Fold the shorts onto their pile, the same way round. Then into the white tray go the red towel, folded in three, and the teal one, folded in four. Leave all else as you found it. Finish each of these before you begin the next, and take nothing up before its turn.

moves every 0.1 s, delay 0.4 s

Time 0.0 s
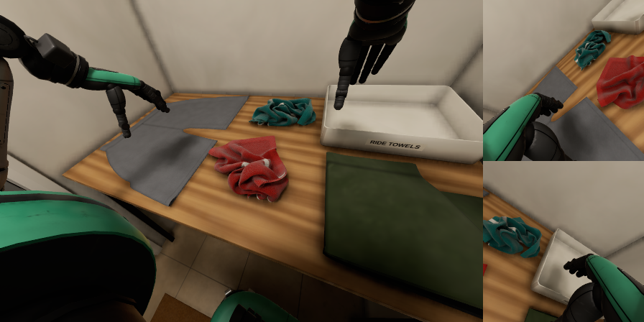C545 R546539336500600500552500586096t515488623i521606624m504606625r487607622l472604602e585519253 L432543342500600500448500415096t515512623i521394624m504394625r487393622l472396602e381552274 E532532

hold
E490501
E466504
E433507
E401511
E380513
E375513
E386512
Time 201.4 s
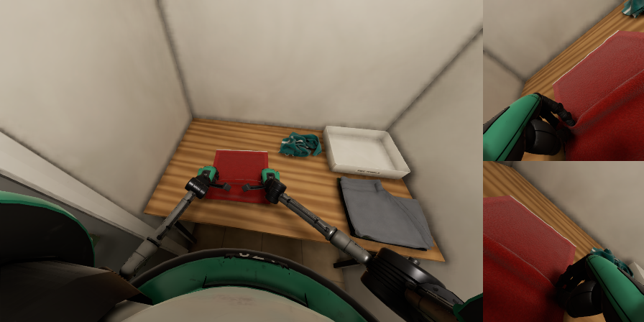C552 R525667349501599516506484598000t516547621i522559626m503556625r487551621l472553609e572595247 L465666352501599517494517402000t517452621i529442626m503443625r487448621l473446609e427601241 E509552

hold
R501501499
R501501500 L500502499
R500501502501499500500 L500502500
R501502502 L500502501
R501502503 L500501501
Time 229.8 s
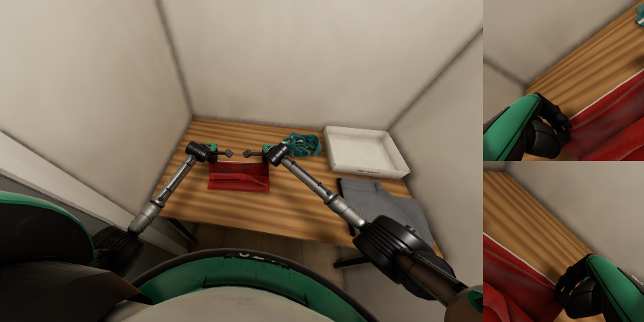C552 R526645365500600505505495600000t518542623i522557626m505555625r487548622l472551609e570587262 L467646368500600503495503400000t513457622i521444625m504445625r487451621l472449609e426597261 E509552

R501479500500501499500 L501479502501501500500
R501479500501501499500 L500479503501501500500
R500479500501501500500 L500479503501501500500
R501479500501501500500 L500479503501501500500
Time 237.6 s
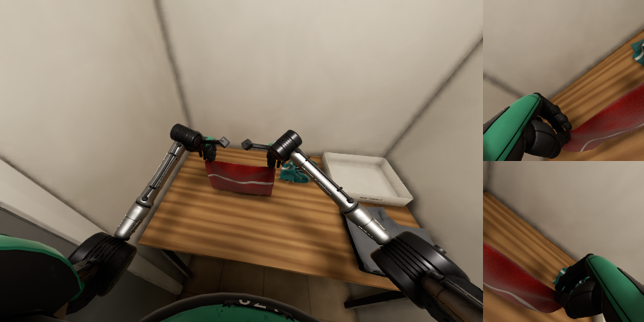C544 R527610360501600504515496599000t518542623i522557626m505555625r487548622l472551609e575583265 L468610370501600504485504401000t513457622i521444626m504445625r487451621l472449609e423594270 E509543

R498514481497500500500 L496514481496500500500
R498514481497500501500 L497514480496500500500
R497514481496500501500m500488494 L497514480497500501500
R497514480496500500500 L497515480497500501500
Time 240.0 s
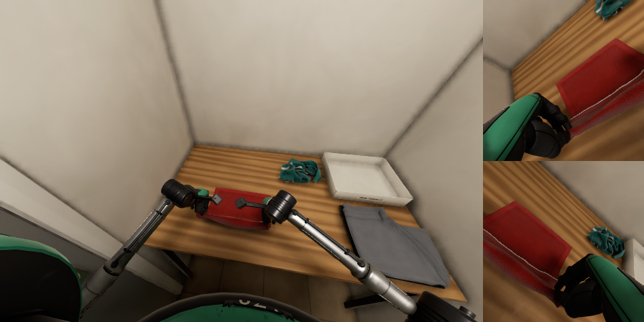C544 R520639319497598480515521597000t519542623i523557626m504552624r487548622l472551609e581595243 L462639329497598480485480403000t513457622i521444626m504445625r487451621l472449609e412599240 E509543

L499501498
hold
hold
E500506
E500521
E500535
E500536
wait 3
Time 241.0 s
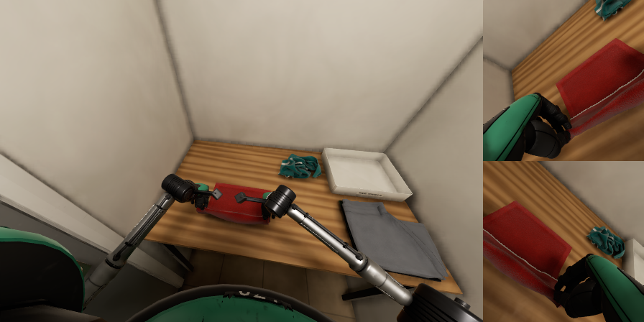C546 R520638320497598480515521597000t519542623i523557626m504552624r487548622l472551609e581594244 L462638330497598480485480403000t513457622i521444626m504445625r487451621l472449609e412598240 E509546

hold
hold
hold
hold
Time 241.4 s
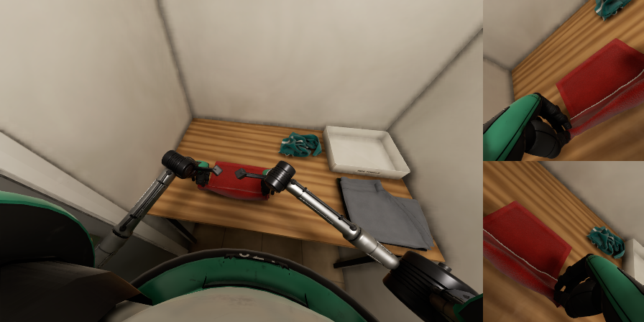C552 R520637322497598480515521597000t519542623i523557626m504552624r487548622l472551609e581592245 L462637331497598480485480403000t513457622i521444626m504445625r487451621l472449609e412597242 E509552

R500503500500501500500 L499503499
R501505501 L500505501
R501507502501501500500 L500508503501501500500
R501509503502501500500 L501510505
R501509505502502500500 L501509507502501500500
R501508507502502500500 L501508509502501499500
R502505509503501499500 L501505510502501499500
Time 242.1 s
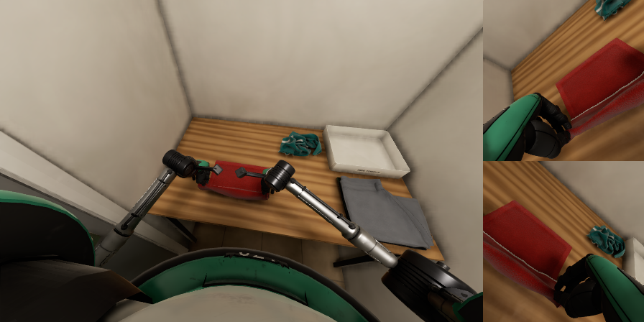C553 R521638323497598480516521597000t519542623i523557626m504552624r487548622l472551609e581592245 L462638332497598480485480403000t513457622i521444626m504445625r487451621l472449609e413597242 E509552

R502502510503500499500 L501502510502501500500
R502500510503500499500 L501501511503500500500
R502500511503500499500 L501500512504500499500
R502499512504500500500 L502500512504500499500
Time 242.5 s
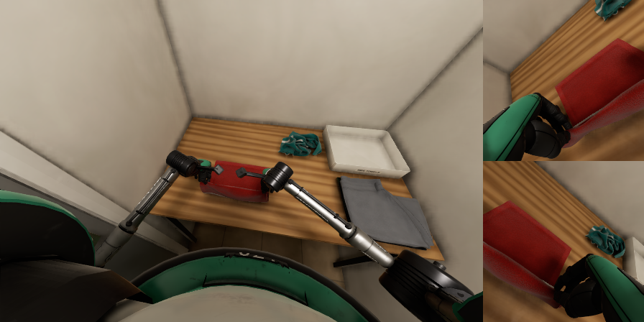C553 R521641326496598483518518597000t519542623i523557626m504552624r487548622l472551609e580593245 L462641336497598482483482403000t513457622i521444626m504445625r487451621l472449609e414597244 E509552

R502499513504500500500 L502499512504500499500
R502500513504500499500 L501500512504500499500
R502500513504500499500 L501500513505500499500
R502500512504500499500 L502500513505500500500
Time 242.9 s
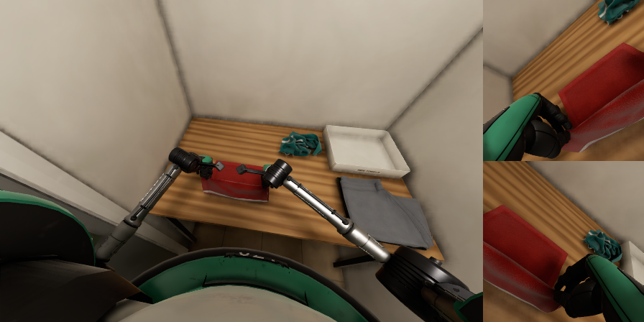C553 R522641331497599487518513597000t519543623i523557626m504552624r487548622l472551609e579592247 L463641342498599487482487403000t513457622i521444626m504445625r487451621l472449609e415597247 E509552

R502500513505500499500 L502500512504500500500
R502500513505500499500 L502500512504500499500
R502500512504500499500 L501501511504500499500
R503501511504500499500 L501501512504500499500
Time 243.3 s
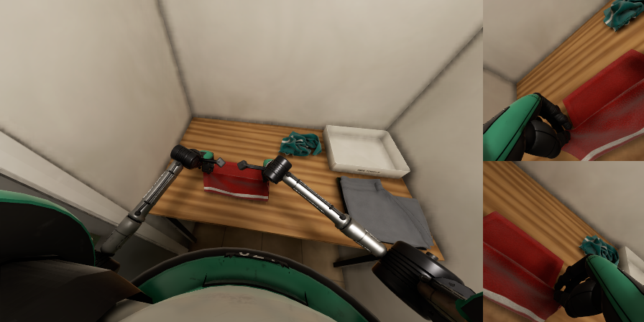C553 R523641338498600493518508598000t519543623i523557626m504552624r487548622l472551609e578592249 L464641349499600493482493402000t513457622i521444626m504445625r487451621l472449609e417597250 E509552

R502502512504500499500e492493517 L501502512504500499500
R502503512504500499500 L502503511504500499500
R502503512504500500500 L502504511504500500500
R502504511504500500500 L501504512504499500500
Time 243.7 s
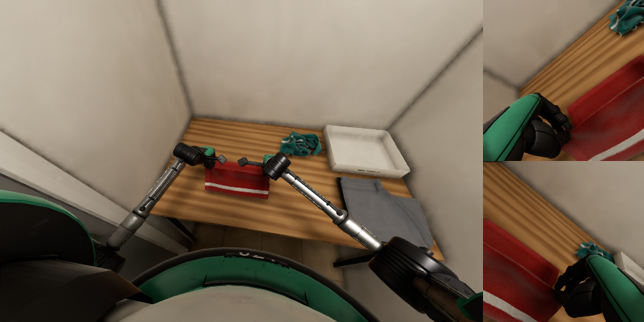C553 R524640345500600499518501598000t519543623i523557626m504552624r487548622l472551609e576591251 L465641355500600498482498402000t513457622i521444626m504445625r487451621l472449609e418597252 E509552

R502503511504500499500 L501503511505499499500
R502503510504500499500 L501504510504500499500
R502503509503500499500 L501504508503500499500
R501503506502500499500 L501503506503500500500
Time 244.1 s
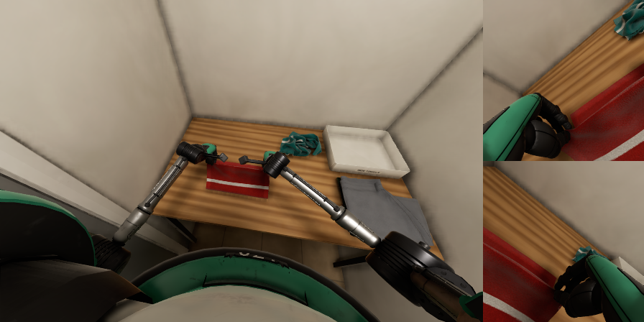C553 R525642351500600504518496598000t519543623i523557626m504552624r487548622l472551609e576590254 L467642361501600504482504402000t513457622i521444626m504445625r487451621l472449609e420597255 E509552

R501502503502500500500 L500502503502500500500
R500502500
L499500499
R500500498
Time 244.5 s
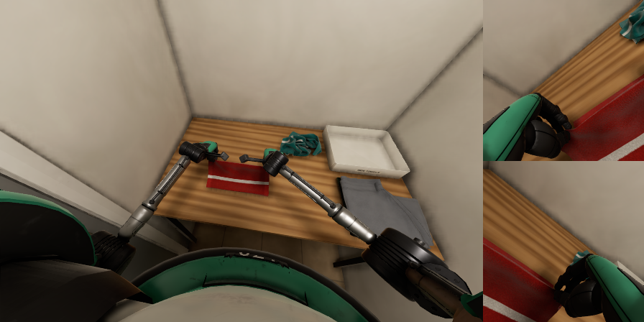C553 R526643356502600509518491598000t519543623i523557626m504552625r487548622l472551609e574590255 L467643366502600509483509402000t513457622i521444626m504445625r487451621l472449609e422597257 E509552

hold
hold
hold
hold
hold
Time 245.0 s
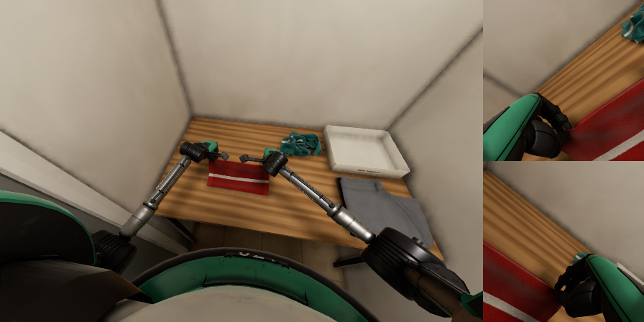C553 R526643357501599510518490598000t519543623i523557626m504552625r487548622l472551609e573590256 L467643367502599510482510402000t513457622i521444626m504445625r487451621l472449609e423597258 E509552

R500502500 L500502500501500500500
R500503502501500499500 L500503502502500500500
R501504504503500499500 L501505504502500500500
R502506506503500499500 L501506506503500499500
R502508508503500499500 L501507508504500499500
R501509509504499499500 L501509509504500499500
R501509509504499499500 L502510509504500500500
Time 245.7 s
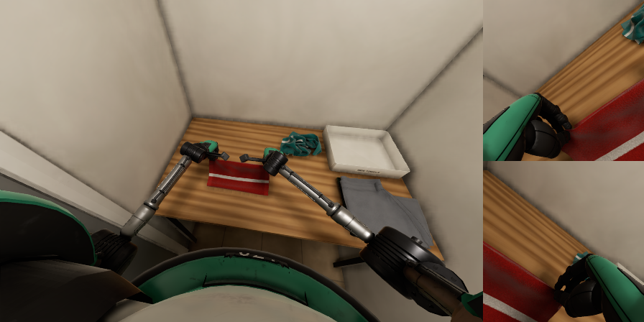C553 R526644358502599511518489598000t519543623i523557626m504552625r487548622l472551609e573590256 L467644368502599511482511402000t513457622i521444626m504445625r487451621l472449609e423598258 E509552

R502510509504500499500 L502510508504500500500
R502510508504500499500 L501510507504500499500
R502510506504500500500 L501511506503500499500
R502511506503500500500 L501511506503500499500
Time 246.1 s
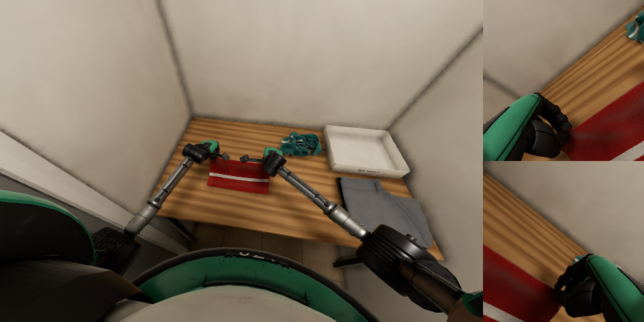C553 R527647362503599516518484597000t519543623i523557626m504552625r487548622l472551609e571590257 L468647373503599516483516403000t513457622i521444626m504445625r487451621l472449609e425597260 E509552

R502512506503500499500i496475488 L502511506504500499500
R501511505503500499500 L501512505504500500500
R501512504503500499500 L501513505503500500500
R501512504503500500500 L501513504503500499500
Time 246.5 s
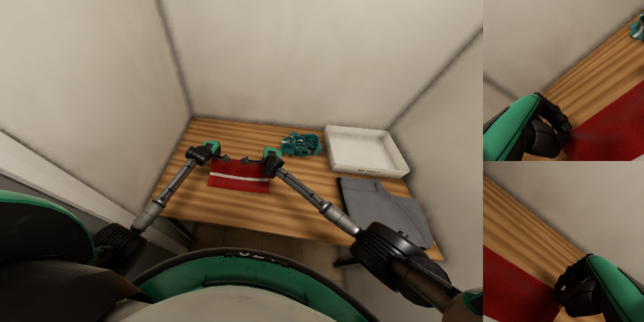C553 R527651367504598521517479596000t519544623i523558626m504552625r487548622l472551609e568590259 L469651377504598521483521404000t513456622i521444626m504445625r487451621l472449609e428597262 E509552

R501513504503500500500 L501513504503500499500
R502513503503500499500 L501514502
R501512502503500499500 L501513502502500500500
R501510501 L500512501502500500500
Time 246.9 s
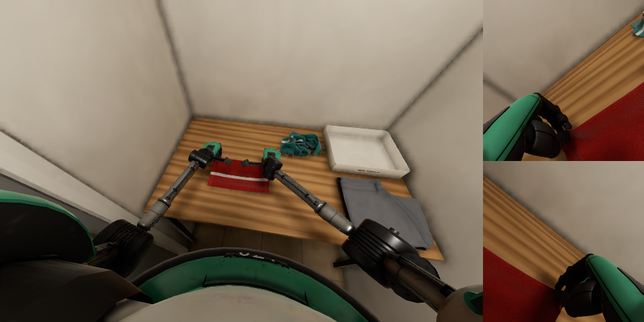C553 R528656370505597525517475595000t518544623i522558626m504552624r487548622l472551609e564590260 L470657381504597525483526405000t513456622i521444626m504445625r487451621l472449609e431597264 E509552

R501508500502500500500 L501511500502500500500
R501506498 L501508499
R501503497 L501505498
L500502497
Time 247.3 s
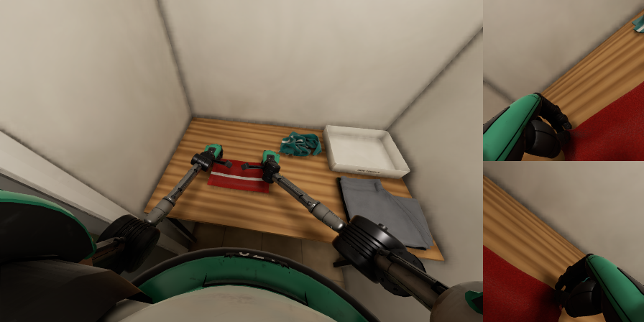C553 R528662373506596529517471594000t518544623i522558626m504552625r487548622l472551609e559589262 L470662383505596529483529406000t513456622i521444626m504445625r487451621l472449609e434597266 E509552

hold
R500497496
hold
hold
